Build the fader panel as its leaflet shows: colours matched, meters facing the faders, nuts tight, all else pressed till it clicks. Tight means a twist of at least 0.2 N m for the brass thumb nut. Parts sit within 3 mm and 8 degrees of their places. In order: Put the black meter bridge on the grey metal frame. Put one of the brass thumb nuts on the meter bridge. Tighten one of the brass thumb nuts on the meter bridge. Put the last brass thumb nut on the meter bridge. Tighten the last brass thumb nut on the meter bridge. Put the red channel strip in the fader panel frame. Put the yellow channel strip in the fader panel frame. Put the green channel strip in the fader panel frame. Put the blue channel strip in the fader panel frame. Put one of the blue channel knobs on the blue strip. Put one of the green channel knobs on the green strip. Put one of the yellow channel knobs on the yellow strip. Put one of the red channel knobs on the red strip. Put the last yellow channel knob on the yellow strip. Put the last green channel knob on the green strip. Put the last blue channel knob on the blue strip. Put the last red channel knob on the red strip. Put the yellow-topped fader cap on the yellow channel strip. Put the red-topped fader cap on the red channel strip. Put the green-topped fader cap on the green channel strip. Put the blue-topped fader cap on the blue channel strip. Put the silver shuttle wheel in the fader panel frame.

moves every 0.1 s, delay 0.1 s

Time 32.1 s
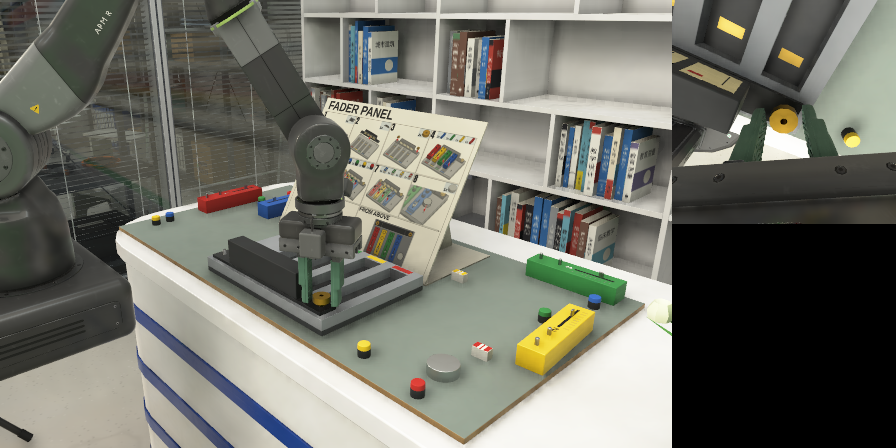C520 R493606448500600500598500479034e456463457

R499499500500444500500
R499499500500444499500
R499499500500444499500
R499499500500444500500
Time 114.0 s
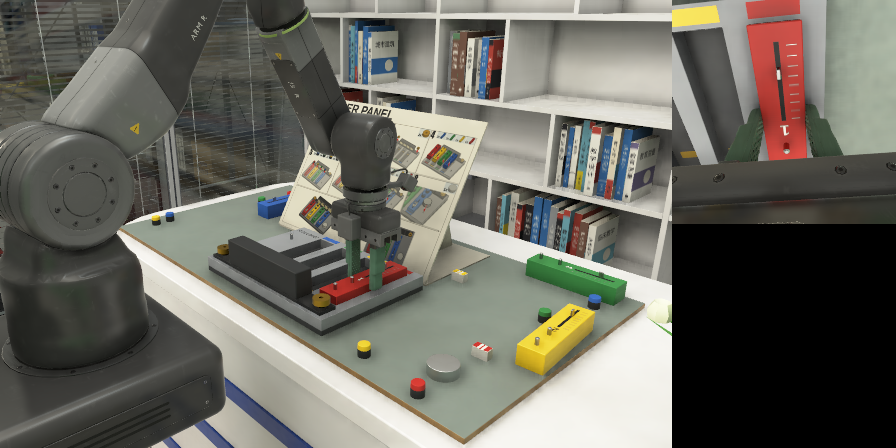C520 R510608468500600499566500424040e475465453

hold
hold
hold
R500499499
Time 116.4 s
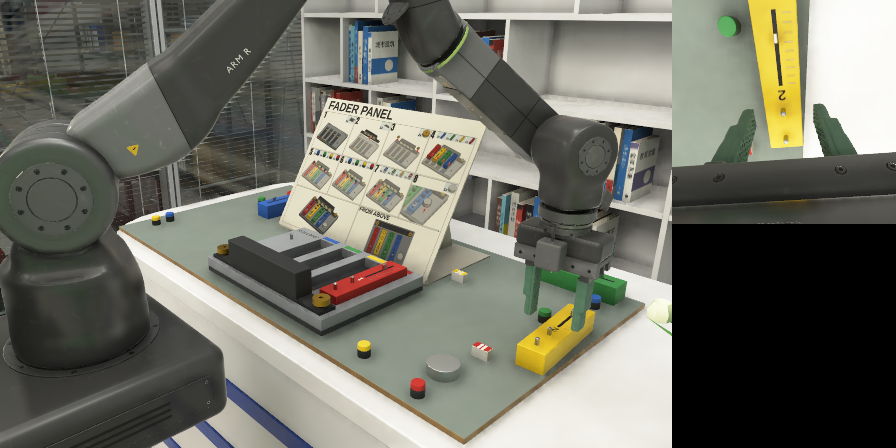C520 R572603428500600500571500430056e507478425

R499499500
hold
hold
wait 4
R503501506
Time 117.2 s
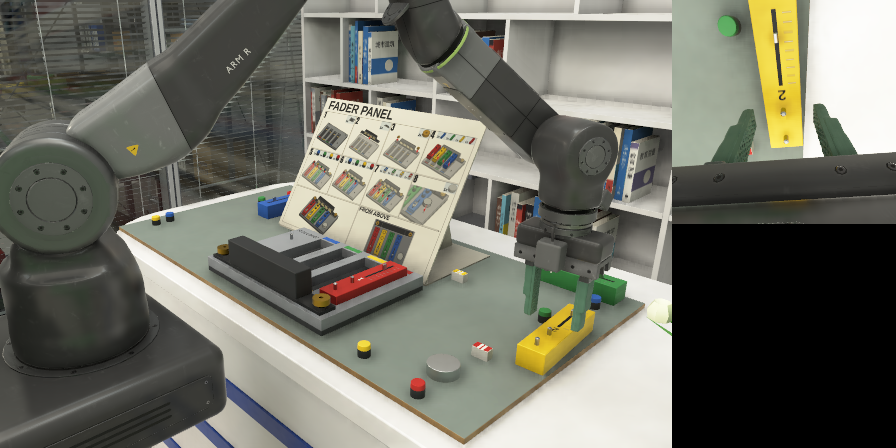C520 R572603428500600500571500430056e507478425

R508504511
R508509511
R506513508
R503514504
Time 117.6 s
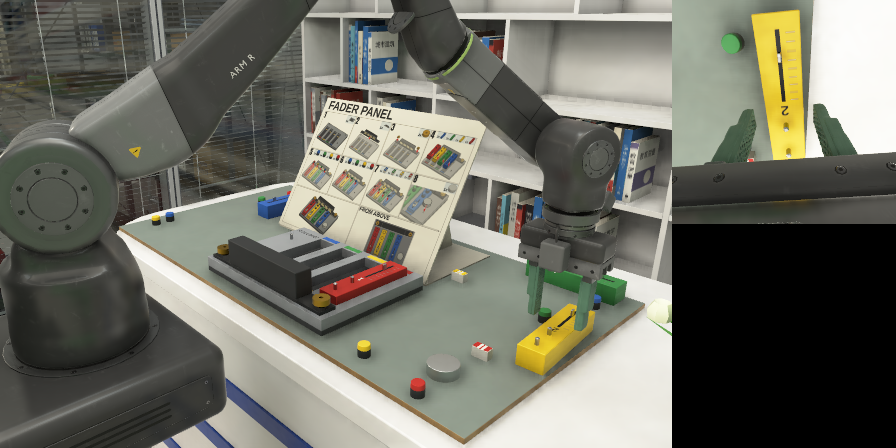C520 R575606432500600500571500430056e510483427

R500512501
R499507500
R499502500500500499460
R499499500500500499460
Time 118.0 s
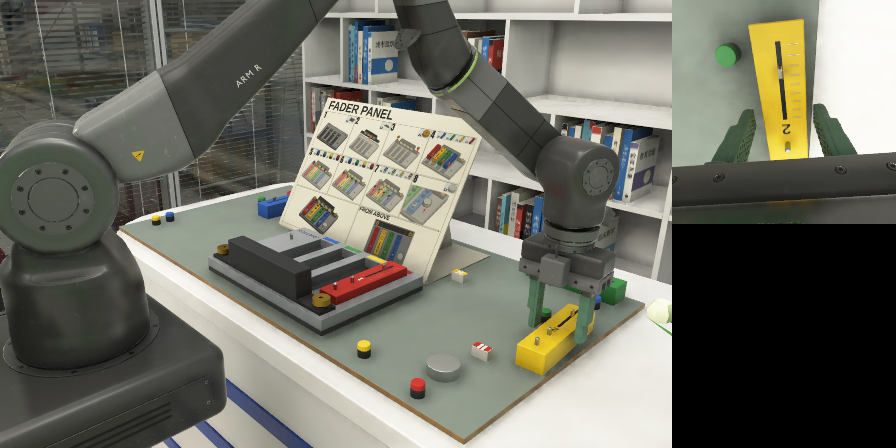C520 R576611432500600500571500430056e512486428

R499498500500500500460
hold
R499499500500500500460
hold
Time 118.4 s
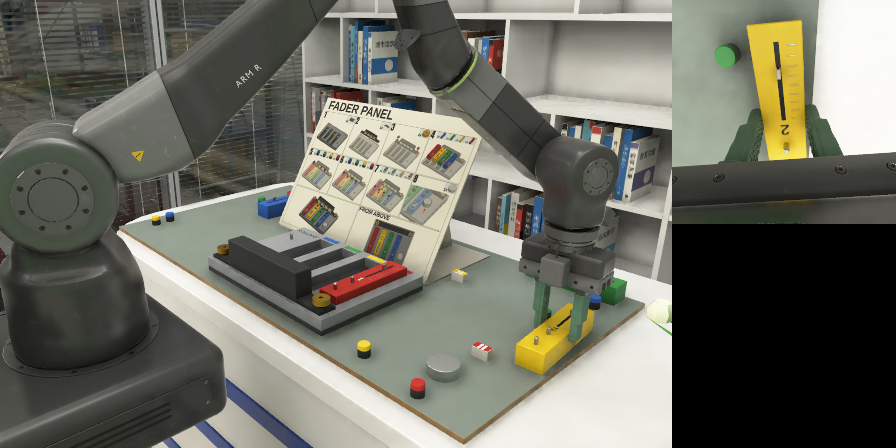C520 R576611432500600500571500430040e511486428

R499498500
R499492500
R498483501
R495471503
R490462505
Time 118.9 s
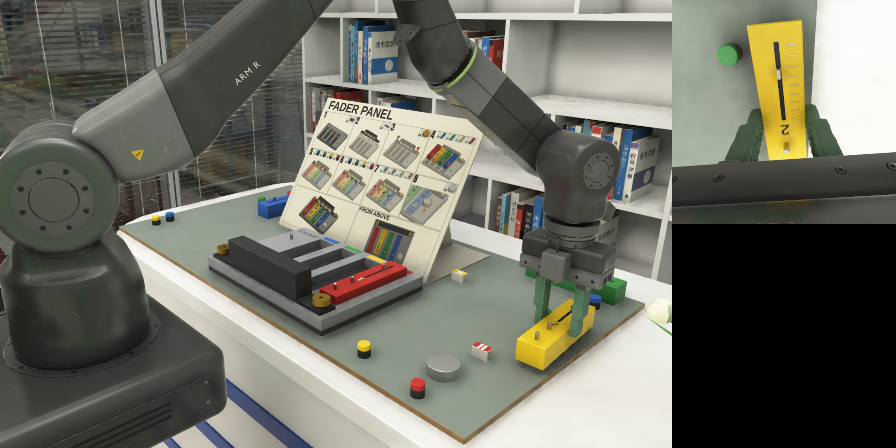C520 R576608433500600500571500430040e510483428

R479462512501500500500
R467469520502501501500
R456481528
R449491532502502501500
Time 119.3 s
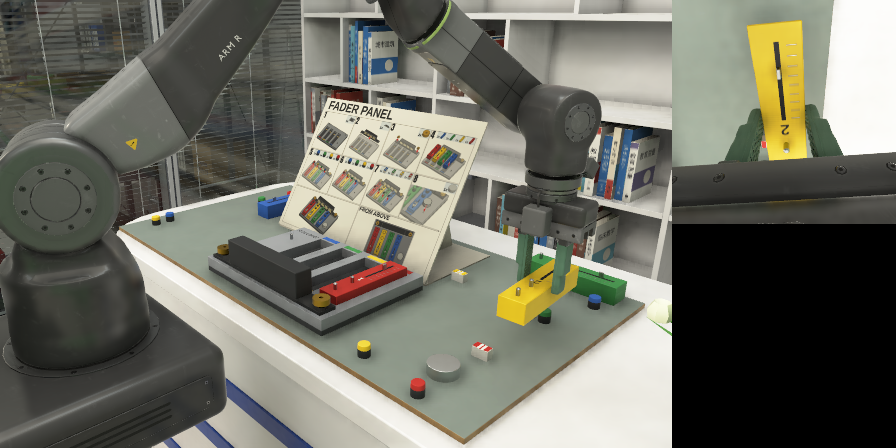C520 R567593438500600501571501429040e500472428

R446497534
R445498533502501501500
R445499534503501501500
R445499534503502501500
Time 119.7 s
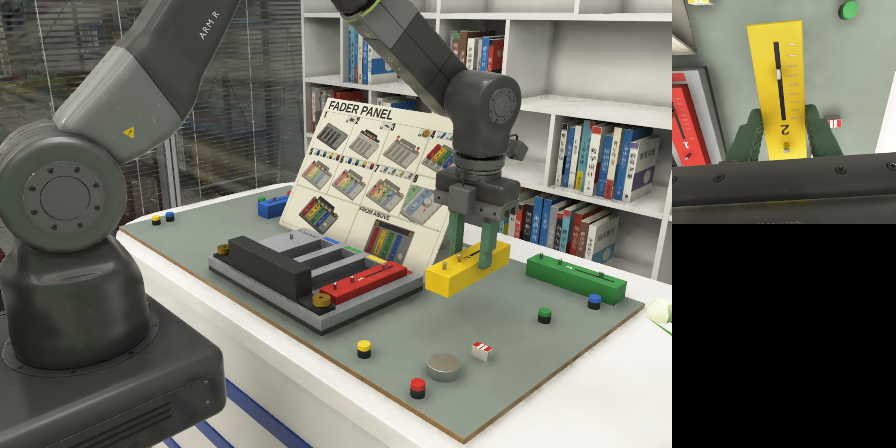C520 R545591452499600503569503428040e486463434

R445499534502502501500
R445499533502501500500
R445499533502501501500
R447500533503502501500
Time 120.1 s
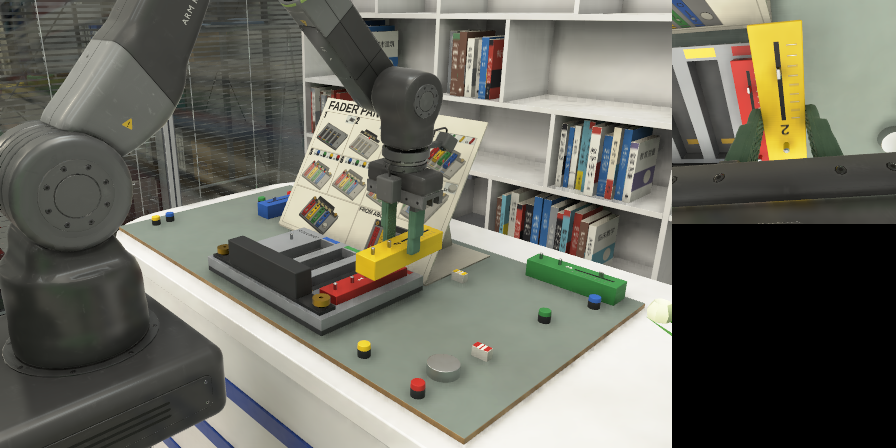C520 R521591467499600507567506426040e473457441

R455509528
R466518521502501501500
R481521511
R494517503
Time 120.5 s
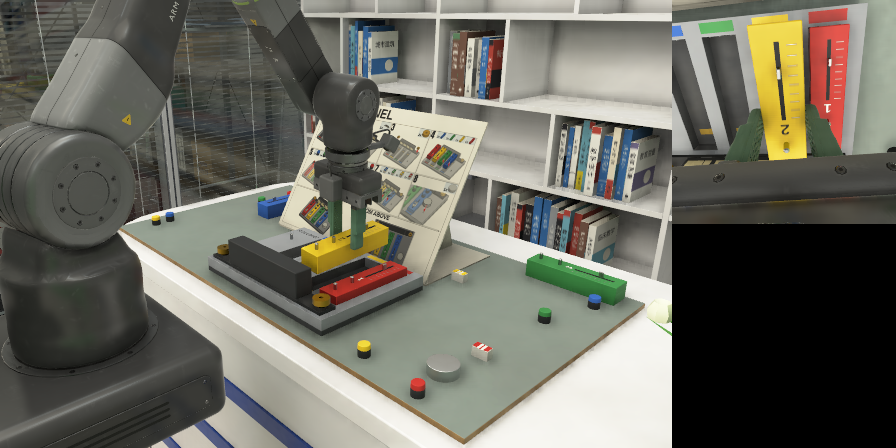C520 R501597480498600510566508425040e464458450

R499510500
hold
hold
hold
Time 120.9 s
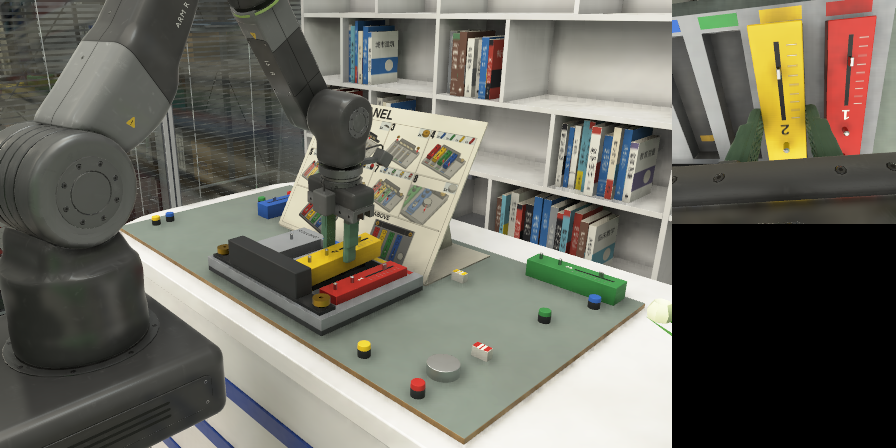C520 R500601480498599510566509425040e465460452

hold
R500499499
R501499498
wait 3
R499500499
R499502499500500499500
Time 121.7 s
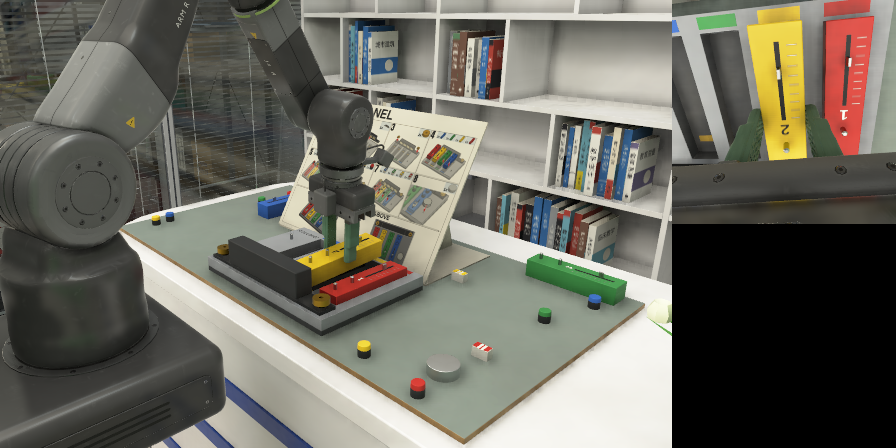C520 R500601480498599510566509425040e465460452

R500503499
R500503499
R500503499
hold
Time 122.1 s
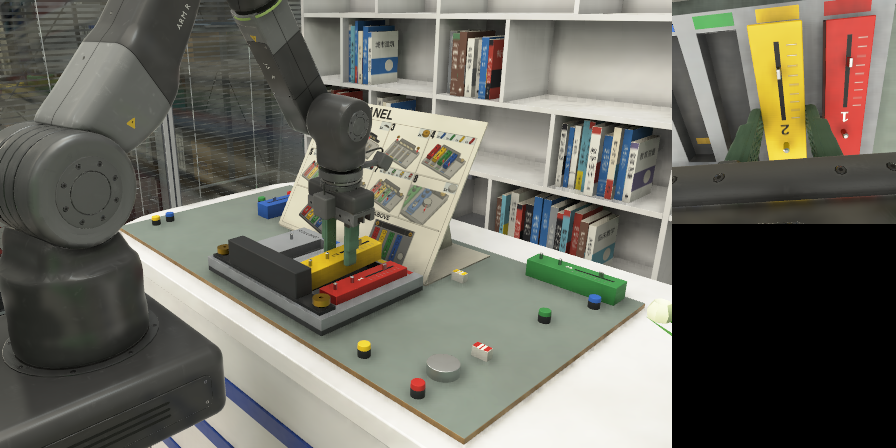C520 R500602480499600510566508425040e466460453

R500500498499500499500
R499500498497500498500
R498501498496500496500
R498501499496500496500
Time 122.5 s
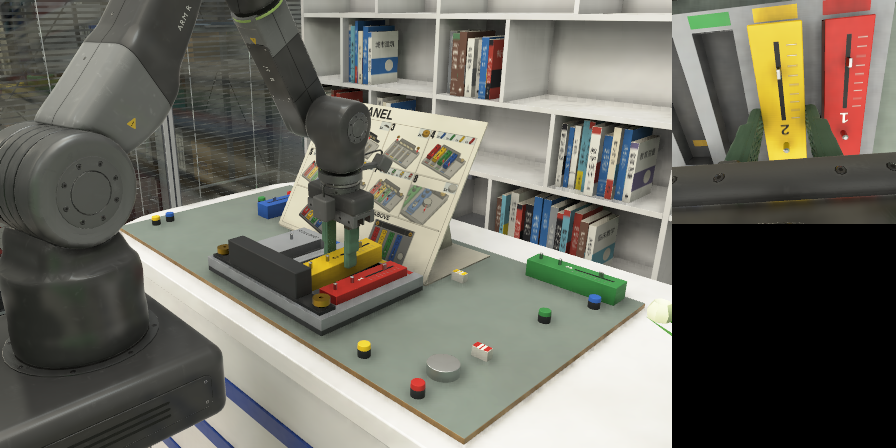C520 R500603479500600508566506425040e466461454

R498502499496500497500
R499504499497500500500
R499505499498500502500
R500505499499500502500
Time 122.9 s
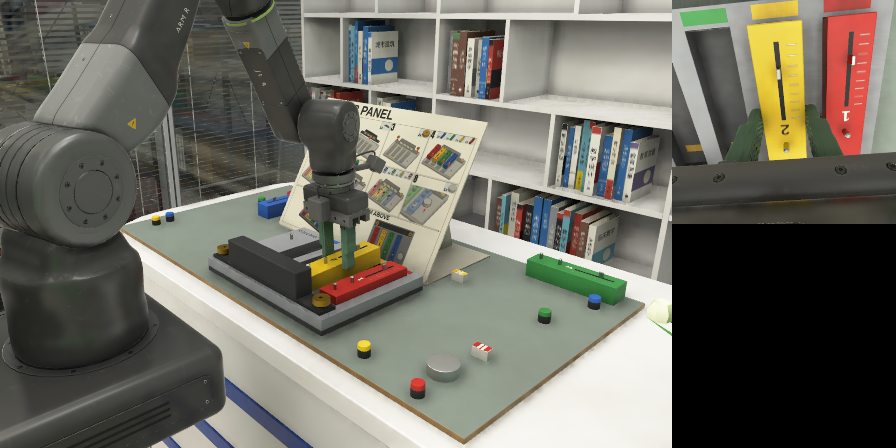C520 R500605480504600502566499425040e464462457

R500504500499500502500
R500504500499500502500
R500504500499500501500
R500504500
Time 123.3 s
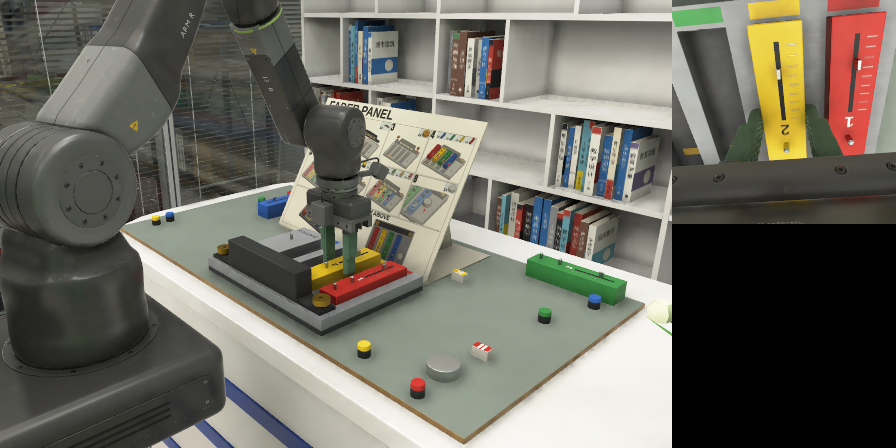C520 R500607480500600500566500425040e467465459

R500504500
R500506499
R500506499
hold
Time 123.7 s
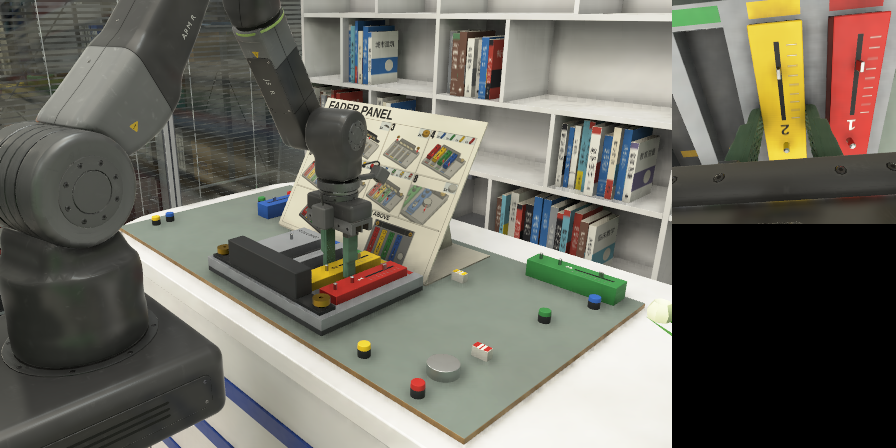C520 R500608480500600500566500425040e467465460

hold
R499503499
R499501499500500499514
R499500499500500499508
hold
R500500499500500500500
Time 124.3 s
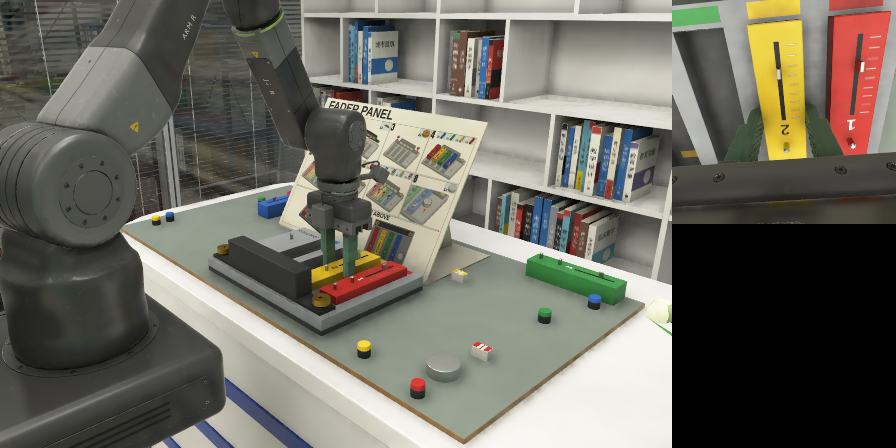C520 R500608480500600500566500425050e467465459

hold
hold
R499498500
R499492500
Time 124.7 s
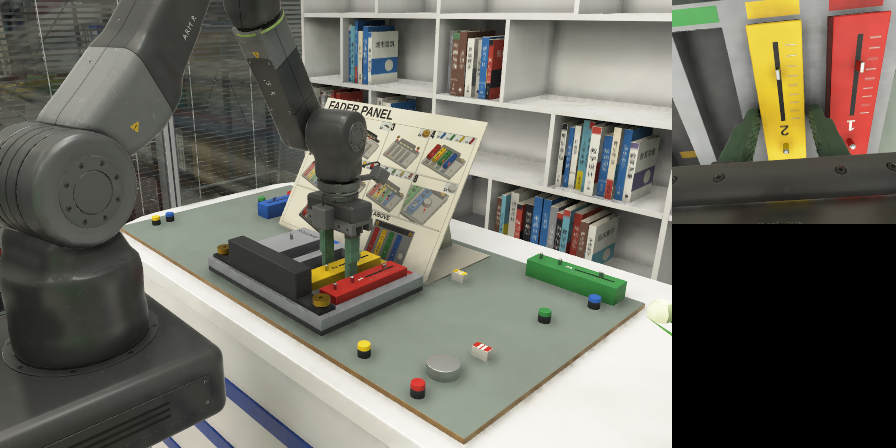C520 R500608480500600500566500425048e467465460

R502484499
R512476496
R524473492
R540481487
